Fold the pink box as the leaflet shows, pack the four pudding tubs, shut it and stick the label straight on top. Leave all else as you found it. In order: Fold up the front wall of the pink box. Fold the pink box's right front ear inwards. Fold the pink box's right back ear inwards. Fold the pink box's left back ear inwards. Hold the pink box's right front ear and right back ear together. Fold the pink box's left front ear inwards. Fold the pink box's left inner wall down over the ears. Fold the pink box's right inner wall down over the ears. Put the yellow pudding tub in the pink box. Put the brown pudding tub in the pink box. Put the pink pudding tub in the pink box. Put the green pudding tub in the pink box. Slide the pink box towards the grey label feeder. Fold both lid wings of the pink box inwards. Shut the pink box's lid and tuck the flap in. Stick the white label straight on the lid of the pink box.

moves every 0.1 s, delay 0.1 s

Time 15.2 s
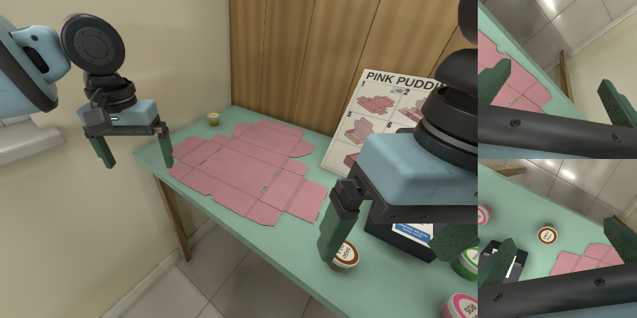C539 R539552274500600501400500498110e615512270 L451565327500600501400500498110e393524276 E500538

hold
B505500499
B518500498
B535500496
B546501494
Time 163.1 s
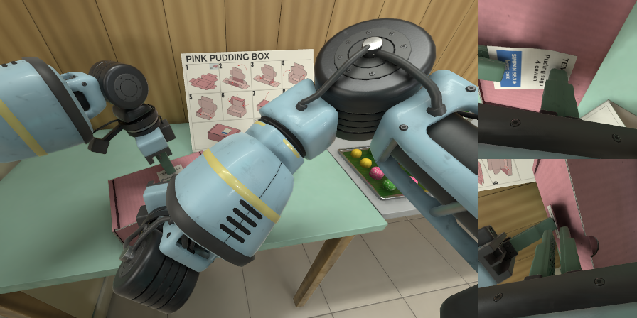C541 R465580321475534591509594467010e535521303 L460583335515598509449500586000e408533267 E484540

hold
R502496491
R506491477e496490495
R511496471500500500492
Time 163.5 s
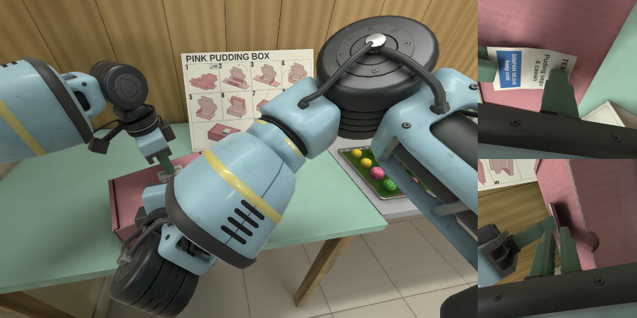C541 R466579318475534591509594467009e535520303 L460583335515598509449500586000e408533267 E484540

R515509475
R517522485 L500503500
R516530494
R511526501 L500503499
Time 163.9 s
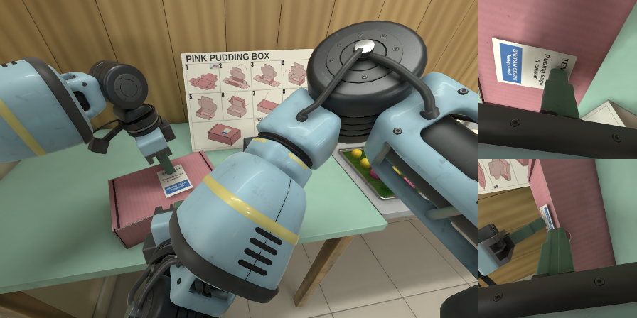C541 R473584309475534591509594467000e533521303 L460583335515598509449500586000e408533267 E484540

R503513505 L501503497
R498503506 L504503493
L507503489e496496498
Re499497499 L509504485
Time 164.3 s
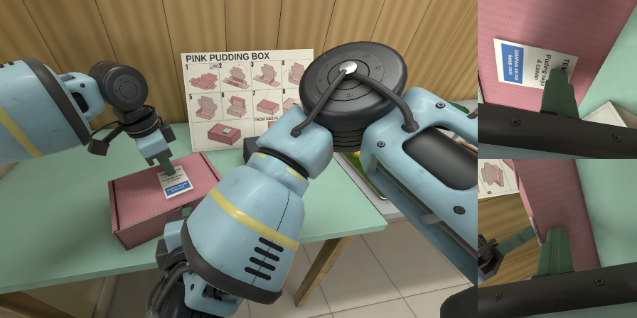C541 R474589310475534591509594467000e533526304 L461583334515598509449499586000e407533267 E484540

L509503484
L510503483
L511503482
R500500502 L512503481
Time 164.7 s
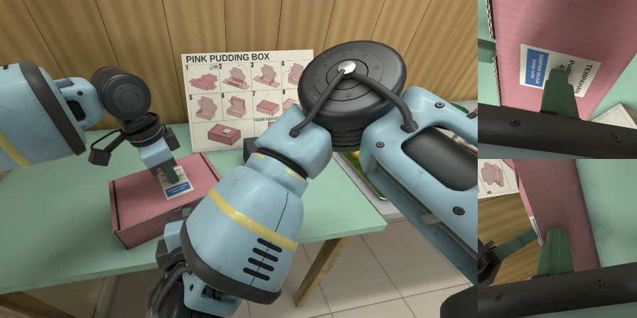C541 R474589311475534591509594467000e532525304 L464584328515598510449499586000e405532265 E484540

L512503481
L508495485
L503479492
R500498500497496499500 L492466500500499499540
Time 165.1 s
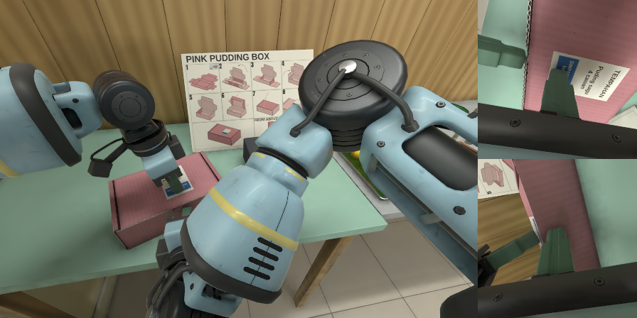C541 R474589311475534591509594467000e532525303 L468582321515599509449500586000e403531264 E484540

R501494498494490497500 L478465502500500500540
R502490497491486497500 L468468503499500500540e488485488
R502490497490484496500 L465471504499500500537
R505488501489487495540 L468474504500500500500
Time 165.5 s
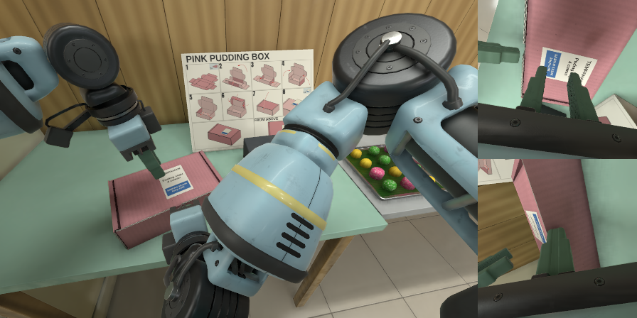C541 R475586310464543582518590461000e541520305 L458568322515598509449500586035e400525260 E484540

R509485505487492494540 L473479503
R512483509485496492540 L481486502
R515482513483499491535e545490499 L492494501
R520482519484500492500
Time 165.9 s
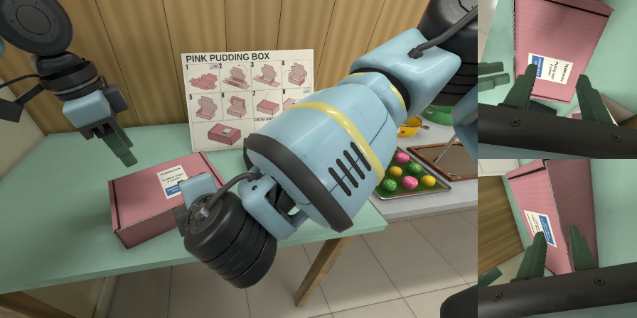C541 R479579312461562568532578447036e559511306 L448560323515598509449500586050e396522256 E484540

R526483526487500494500e548503499
R531484532491500495500e548510499
R534488535492500495500e544509496
R532490533493500495500e536505494
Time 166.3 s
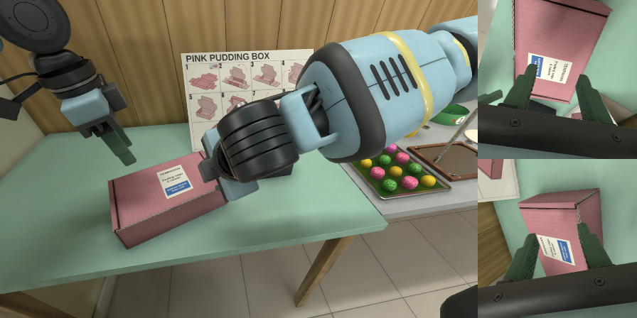C541 R490572324467577555539564434050e579511305 L448560323515598509449500586050e396522256 E484540

R528491529494500496500e526501493
R519494519
R509497509499500499500
L499500500
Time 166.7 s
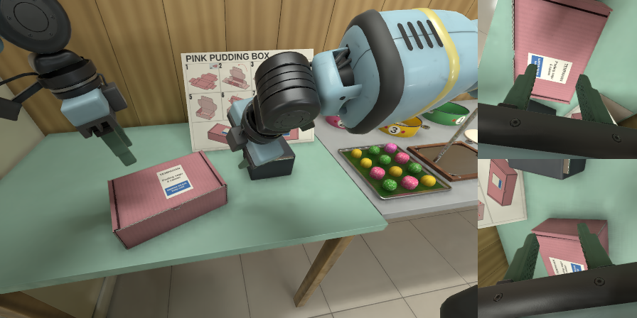C541 R500569334471582549542558430050e591513303 L448560323515598509449500586050e396522256 E484540

hold
hold
hold
hold
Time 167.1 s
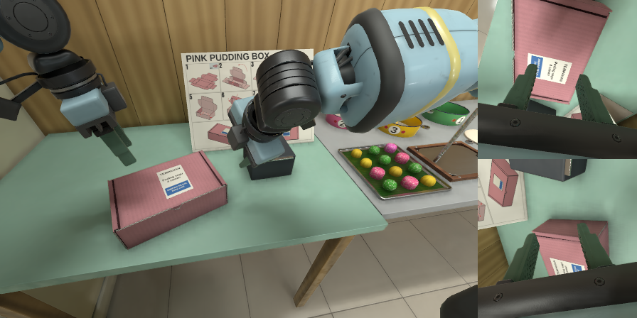C541 R500569335471582549542557430050e592513303 L448560323515598509449500586050e396522256 E484540

hold
hold
hold
hold
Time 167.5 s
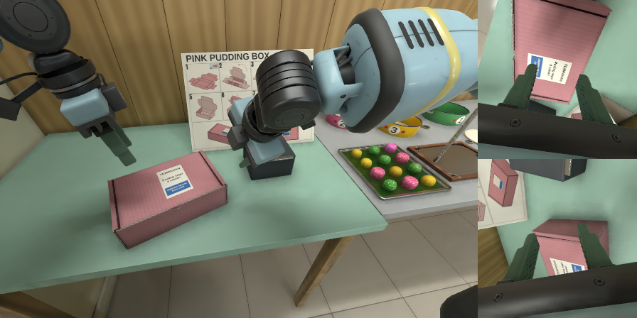C541 R500569335471582550542557430050e592513303 L448560323515598509449500586050e396522256 E484540

hold
hold
hold
hold
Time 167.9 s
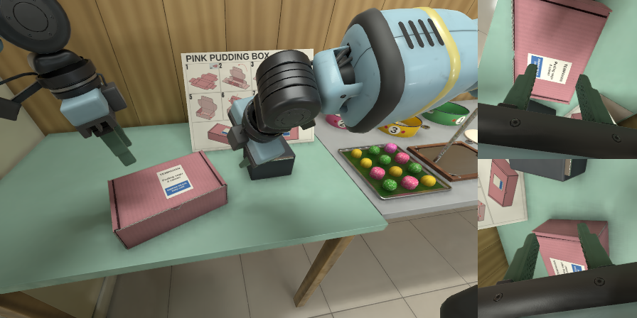C541 R500569335471582550542557430050e592513303 L448560323515598509449500586050e396522256 E484540

done
